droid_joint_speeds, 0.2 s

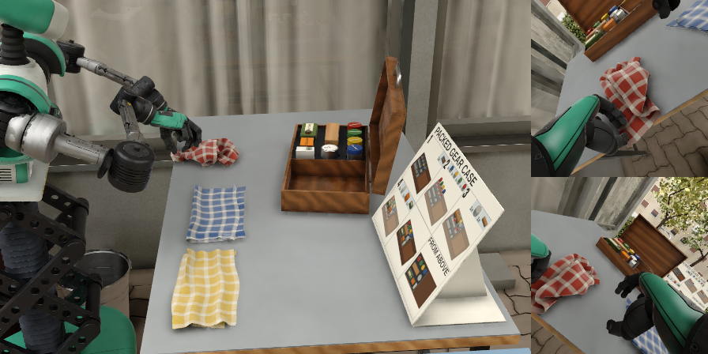R joints 75 21 -83 120 17 -100 87, 453 48 925, 27 1 -96, 96 1 27, 50, tips 15 14 124, 24 79 125, 7 79 125, -10 40 66, -21 39 60. L joints 49 75 -61 128 43 -59 52, 445 235 836, -4 0 -100, -99 14 4, 14, tips 15 -33 124, 24 -61 125, 6 -61 125, -10 -41 66, -21 -39 60. Torso joints 235. Base. Camera 368 -1677 1702, 16 87 -46, 98 -20 -3

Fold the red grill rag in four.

[0.00, 0.00, 0.00, 0.00, 0.00, 0.00, 0.00, 0.48, 0.000, 0.000, 0.000, 0.000, 0.000, 0.000, 0.000, 0.000, 0.000, 0.000, 0.000, 0.000, 0.000, 0.000, 0.000, -0.07, 0.15, 0.00, 0.15, -0.05, 0.05, 0.09, 0.85, 0.000, 0.000, 0.000, 0.000, 0.000, 0.000, 0.000, 0.000, 0.000, 0.000, 0.000, 0.000, 0.000, 0.000, 0.000, 0.000, 0.000, 0.000, 0.00]
